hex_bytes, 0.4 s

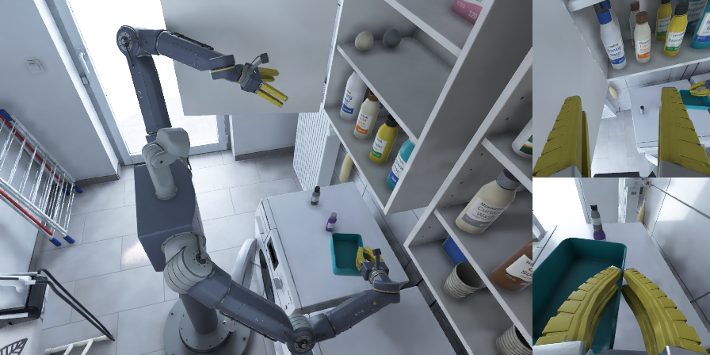R 430 1213 678, -8 43 90, 100 6 5, 2. L 65 665 1033, 83 50 26, 22 14 -97, 110. Camera 1343, 1 74 67, 100 -2 0

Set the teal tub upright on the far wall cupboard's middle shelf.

AA66296CF76F7EF859FEE800800800800800800002
